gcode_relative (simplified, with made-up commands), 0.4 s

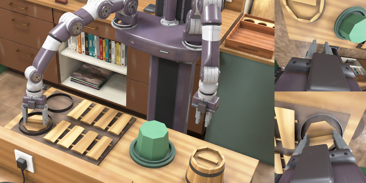R 611 -340 839, 21 8 -97, 35 -94 0, 79. L 440 382 1013, 0 0 -100, 0 -100 0, 28. Base. Camera 1797 761 2149, -72 -36 -59, -47 88 3

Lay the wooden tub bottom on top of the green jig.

T1 G91 G1 X-11.4 Y55.4 Z38.5 A-0.1 B-0.2 C-1.9 S69.1
T2 G91 G1 X0.0 Y-0.4 Z0.2
